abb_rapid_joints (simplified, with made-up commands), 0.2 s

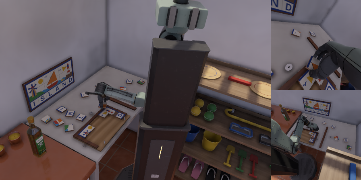R joints -74 0 95 -37 -88 80, 310 369 83, 2 0 -100, 99 -11 2, 51, tips 19 20 149, 31 91 150, 8 91 150, -14 51 67. Torso joints 794. Base. Camera -949 225 1145, 81 -6 -59, -1 -100 8
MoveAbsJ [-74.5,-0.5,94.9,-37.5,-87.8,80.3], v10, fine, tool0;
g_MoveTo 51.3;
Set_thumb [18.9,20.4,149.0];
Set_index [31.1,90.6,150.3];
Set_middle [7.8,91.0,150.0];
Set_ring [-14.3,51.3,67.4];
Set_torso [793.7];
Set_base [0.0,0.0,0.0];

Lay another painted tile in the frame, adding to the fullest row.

MoveAbsJ [-82.7,3.3,89.6,-36.8,-98.1,95.7], v300, fine, tool0;
g_MoveTo 36.5;
Set_thumb [19.6,33.5,147.5];
Set_index [29.9,83.9,149.5];
Set_middle [8.3,85.2,148.5];
Set_ring [-14.3,51.4,67.4];
